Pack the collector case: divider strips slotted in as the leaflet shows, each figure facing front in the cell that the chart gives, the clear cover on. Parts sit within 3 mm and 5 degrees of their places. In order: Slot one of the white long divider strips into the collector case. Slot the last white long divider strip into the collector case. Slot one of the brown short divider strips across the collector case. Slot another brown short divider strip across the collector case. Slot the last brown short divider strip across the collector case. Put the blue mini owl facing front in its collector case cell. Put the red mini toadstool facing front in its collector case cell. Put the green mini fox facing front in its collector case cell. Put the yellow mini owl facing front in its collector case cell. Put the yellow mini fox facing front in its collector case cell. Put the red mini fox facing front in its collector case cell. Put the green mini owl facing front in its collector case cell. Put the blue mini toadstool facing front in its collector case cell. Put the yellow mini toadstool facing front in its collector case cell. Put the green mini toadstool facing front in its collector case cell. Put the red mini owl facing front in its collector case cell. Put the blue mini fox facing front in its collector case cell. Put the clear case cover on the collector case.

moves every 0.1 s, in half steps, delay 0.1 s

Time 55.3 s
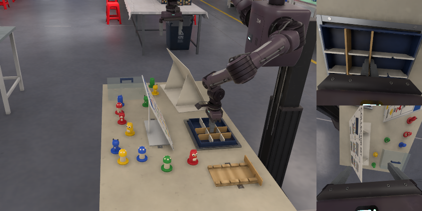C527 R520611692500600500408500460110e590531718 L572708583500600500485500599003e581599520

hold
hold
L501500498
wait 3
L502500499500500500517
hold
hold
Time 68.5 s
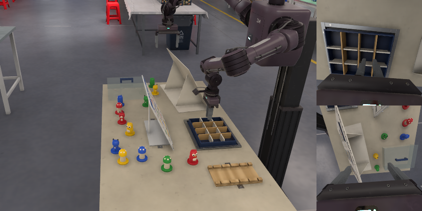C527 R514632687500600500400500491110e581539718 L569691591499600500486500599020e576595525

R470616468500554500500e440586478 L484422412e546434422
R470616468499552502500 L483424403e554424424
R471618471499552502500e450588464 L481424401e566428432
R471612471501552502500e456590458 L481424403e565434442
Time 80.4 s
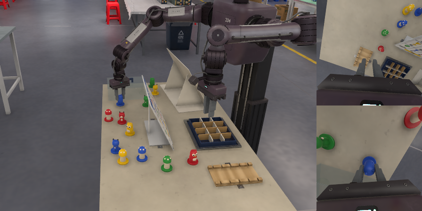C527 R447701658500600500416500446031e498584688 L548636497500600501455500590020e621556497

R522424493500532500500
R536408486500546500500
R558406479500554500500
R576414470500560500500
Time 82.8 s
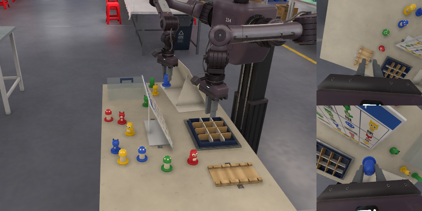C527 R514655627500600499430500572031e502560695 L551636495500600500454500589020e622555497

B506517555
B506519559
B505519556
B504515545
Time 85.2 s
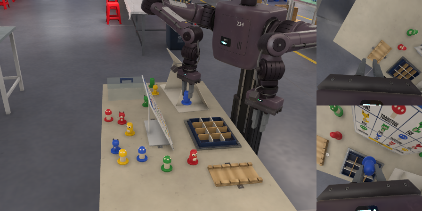C527 R540657576500600501441499581031e494557629 L587636473500600501434500575020e657555492

R582550442497566500500e540554398
R566570452497568500500e541568415
R553586463497564500500e537574435
R535590476500556500500
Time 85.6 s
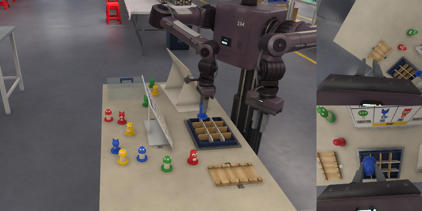C527 R557670563500600500487500599031e502568605 L587637473500600501434499575020e657555492

R521586488500546500500
R510570497497534500500e512564492
R503546500497520500500e506546500
R500524503500510500500e503522500
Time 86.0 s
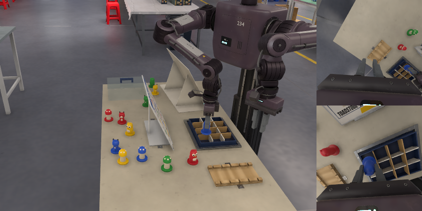C527 R561688560500600500519500598031e508584599 L587637473500600501434499575020e657555492

R500508503e503512500
R500502503e502502499
Re502502499
hold
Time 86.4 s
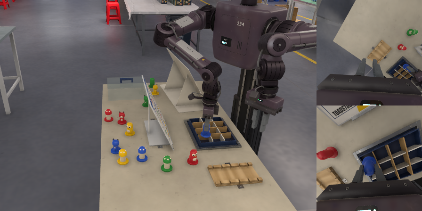C527 R561690560500600500521500598031e508587599 L587636473500600501434499575020e657555492

hold
hold
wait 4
R501502502
R501506502
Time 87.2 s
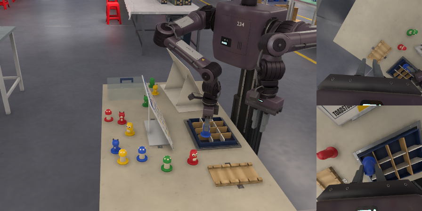C527 R561690560500600500521500598031e508588599 L587636473500600501434499575020e657555492

R500516503497500500500
R500524503
R500530503
R501534502
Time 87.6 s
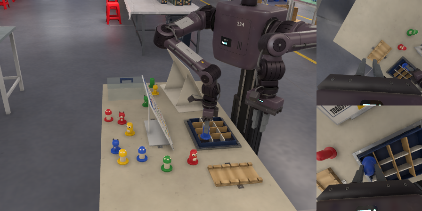C527 R561693559500600499521501598031e508590599 L587636473500600501434499575020e657555492

R501530502
R500524503
R500516503
R500508503
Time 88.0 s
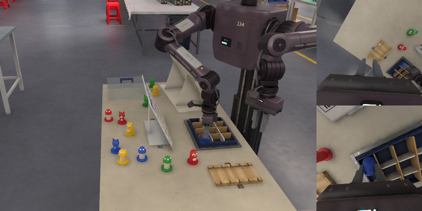C527 R561700559500600499521501598031e510594599 L587636473500600501434499575020e657555492

hold
hold
R500502503500502500512
hold
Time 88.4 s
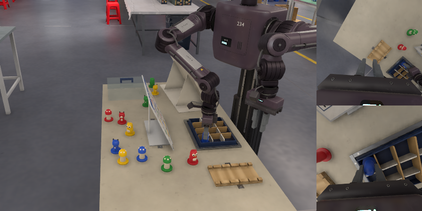C527 R561701559500600500521500598031e510594599 L587636473500600501434499575020e657555492

hold
hold
hold
hold
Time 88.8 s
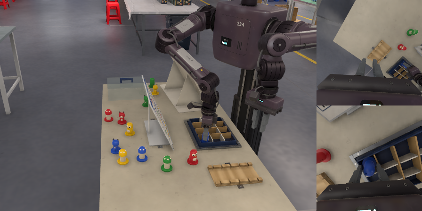C527 R561702559500600500522500598043e510595599 L587636473500600501434499575020e657555492

R503496503
R501492504
R500484503
R498468501e493474498
R495448504500498500513
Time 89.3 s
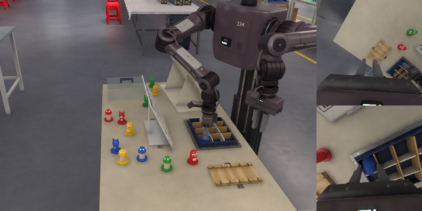C527 R561700559500600500522500598043e510594599 L587636473500600501434499575020e657555492

R486430509
R469420516500496500500
R447418527500496500500
R428420535500494500500
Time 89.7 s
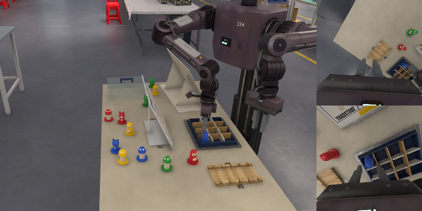C527 R557686561500600499520501598043e505584602 L587636473500600501434499575020e657555492

R410426542500494500500
R401430547500494500500e455440598
R398432547502492499500e464442603
R398434547502492499500e480432598
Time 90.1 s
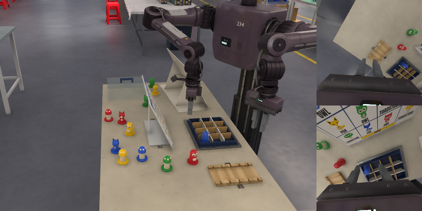C527 R538669569500600499516501599056e494571622 L587636473500600501434499575020e657555492

R397434548500494500500e494432595
R398434547501494502500
R397436548501494502500e504464588
R392442549500494500500e513460578
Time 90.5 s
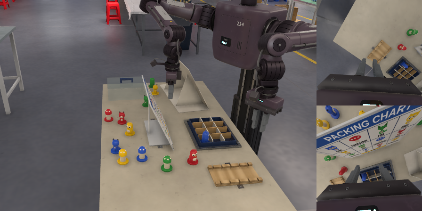C527 R515654579501600500510500599056e491558644 L587636473500600501434499575020e657556492

R389452552500492500500e514470566
R388466550501492502500e510488552
R386486552501492502500e505502537
R388510553501492502500e502510524
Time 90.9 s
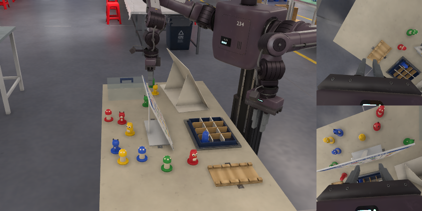C527 R490643590501600499505501600056e494552661 L587636473500600501434499575020e657555492

R391536550501492502500e495526512
R398558547501492502500
R406576543501492502500
R413588540500492503500e485550482
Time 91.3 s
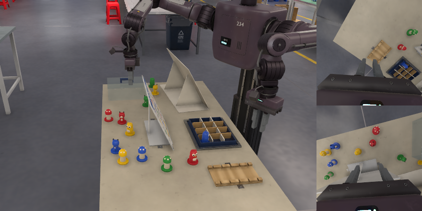C527 R466650600501600500499500600056e493557665 L587636473500600501434499575020e657556492

R418594536498492501500e483564477
R423596536498494501500e485570463
R432590531500494503500e488562461
R443576525500494503500
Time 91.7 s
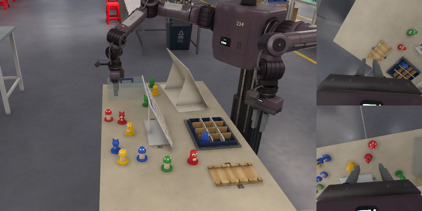C527 R446670609501600500493500600056e490569661 L587636473500600501434500575020e657556492

R457554518
R475536511e495540470
R488518505501498502500
R498508504
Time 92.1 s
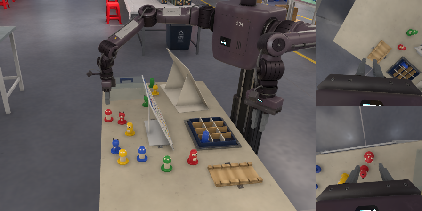C527 R436683613501600500491500600056e489578654 L587636473500600501434500575020e657556492

hold
hold
hold
hold
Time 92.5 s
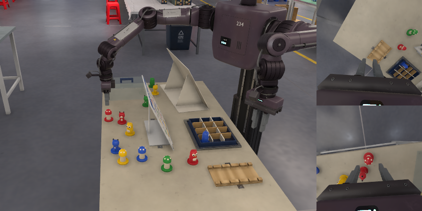C527 R435685614500600501490500599056e489580653 L587636473500600501434500575020e657556492

hold
R503498500
hold
R503496500
hold
R503498500
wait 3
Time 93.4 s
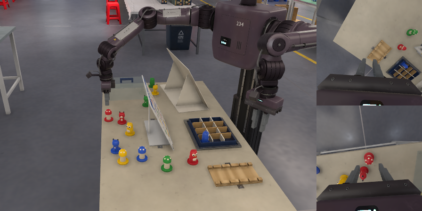C527 R435684613500600501490500599056e489579653 L587636473500600501434500575020e657556492

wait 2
R503502503
R504510502
R504524502
R504538502497500500500
R504552502
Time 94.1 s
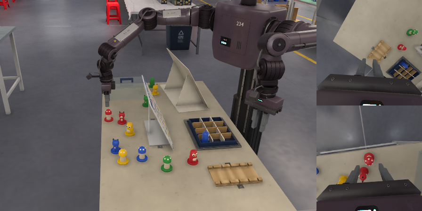C527 R435687613500600500490500599056e489581652 L587636473500600501434500575020e657556492

R504558502500500500473
R504550499
R503536500
R504522502
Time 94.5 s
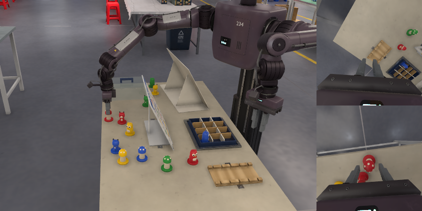C527 R436699613501600500490500599056e490589647 L587636473500600501434500575020e657556492

R504508502
R501500502
hold
R501500502498500501492
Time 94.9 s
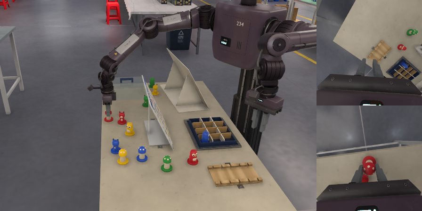C527 R436702613501600500490500599035e490591646 L587636473500600501434500575020e657556492

hold
hold
R501496502
R501490502
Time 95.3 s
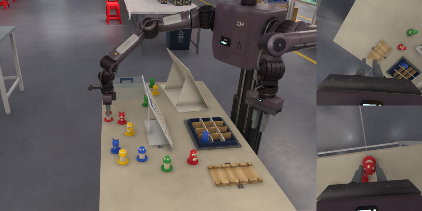C527 R436702613500600500490500599035e490591646 L587636473500600501434499575020e657555492

R504470502500498500500
R508446501500496500500
R513420500500494500500
R520400496500492500500
